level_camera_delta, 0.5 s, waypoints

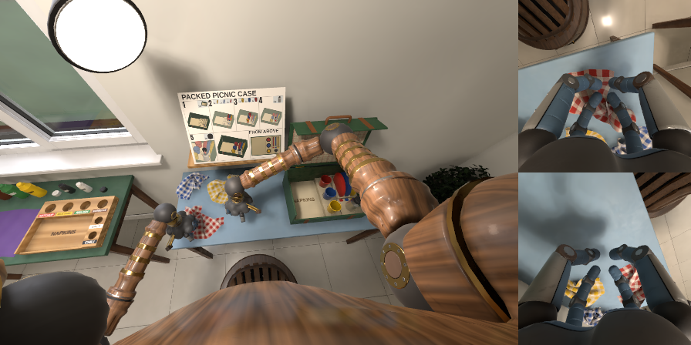R -96 898 324, 0 100 0, -96 0 -28, 32, tips 0 -25 179, 26 0 179, 0 26 179, -26 0 179. L -373 953 235, 0 100 0, -81 0 -59, 24, tips 0 24 177, 20 0 176, 0 -20 176, -20 0 176. Base. Camera 1007, 0 84 54, 100 0 0

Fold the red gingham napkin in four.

R502500500500500500501t500500500i500500499m500500499r500500499 L502500500500499500509t500503502i506500502m500494502r494500502 B500500500
